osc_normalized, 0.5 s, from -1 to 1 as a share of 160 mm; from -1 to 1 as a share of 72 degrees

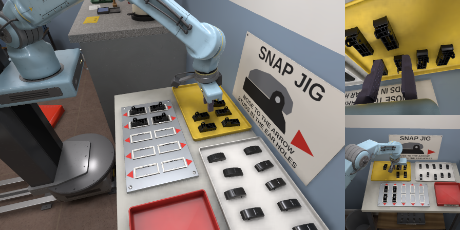R 643 -363 58, 12 -1 -99, 5 100 0, 31. Camera 431 -810 442, 16 72 -68, 97 -23 -2

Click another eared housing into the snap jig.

[0.285, -0.023, 0.009, 0.002, -0.036, -0.013, 0.14]
